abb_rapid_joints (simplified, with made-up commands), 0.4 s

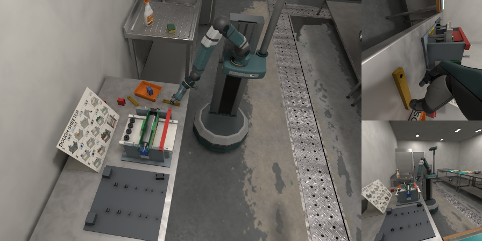R joints 49 36 124 -34 -57, 409 -431 47, -8 -67 -74, 99 -12 0, 23, tips 15 20 124, 15 73 125, 6 44 74. Torso joints 645. Base. Camera 1497 -209 1305, -59 -8 -80, -17 99 2
MoveAbsJ [48.9,35.8,124.4,-34.0,-56.8], v10, fine, tool0;
g_MoveTo 23.1;
Set_thumb [15.0,20.5,124.3];
Set_index [15.3,73.4,125.4];
Set_middle [6.0,43.7,74.2];
Set_torso [645.4];
Set_base [0.0,0.0,0.0];

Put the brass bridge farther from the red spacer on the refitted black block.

MoveAbsJ [49.2,41.1,123.3,-38.3,-56.7], v100, fine, tool0;
g_MoveTo 15.9;
Set_thumb [15.0,25.5,124.3];
Set_index [15.3,68.4,125.4];
Set_middle [5.9,43.0,73.7];
